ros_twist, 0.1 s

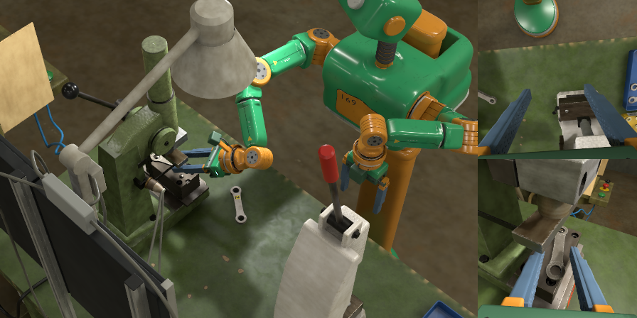R 490 -258 1031, 34 -82 -46, -92 -39 1, 37. L 335 167 1133, 0 0 -100, 0 100 0, 80. Camera 1261 683 2582, -44 -43 -79, -69 73 -1

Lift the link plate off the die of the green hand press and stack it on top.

right_twist: {linear: {x: 0.011, y: -0.013, z: -0.021}, angular: {x: -0.13, y: -0.05, z: -0.15}}
right_gripper: {position: 0.037}
left_twist: {linear: {x: 0.000, y: 0.000, z: 0.000}, angular: {x: 0.00, y: 0.00, z: 0.00}}
left_gripper: {position: 0.080}
